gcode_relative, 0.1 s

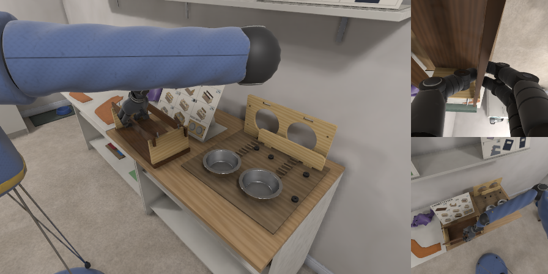R 626 21 148, 12 56 -82, -98 21 0, 4, tips 0 -14 175, 15 13 177, -15 12 177. Base. Camera 55 -794 685, 68 48 -56, 57 -82 0

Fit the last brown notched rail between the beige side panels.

G91 G1 X-0.7 Y0.4 Z-1.2 A0.0 B0.0 C0.0 S0.0
